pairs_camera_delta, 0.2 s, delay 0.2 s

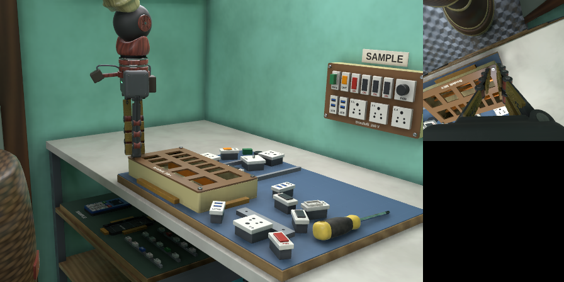R -173 15 1114, -2 97 25, -30 -25 92, 15. Camera 380, 2 -97 -25

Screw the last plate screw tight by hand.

position x=-4 y=-1 z=+4 rotation rx=+0.9 ry=-55.1 rz=-14.6
